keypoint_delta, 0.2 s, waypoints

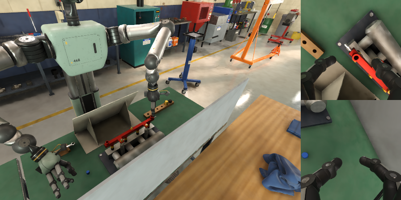R -312 692 317, 71 66 -23, 22 -51 -83, 30, tips 0 -25 144, 23 102 129, 0 23 146, -23 101 131. L 56 635 719, 11 99 -4, -10 -3 -99, 63, tips 0 46 145, 23 -103 129, 0 -34 147, -23 -103 129. Base. Camera 833, 3 61 79, 100 -5 0

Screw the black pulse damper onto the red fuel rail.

R500500500499502504501497496t500499500i500500500m500500500r500503497 L512502524527497511472502487t500491500i500500500m500502500r500499500 B500500500
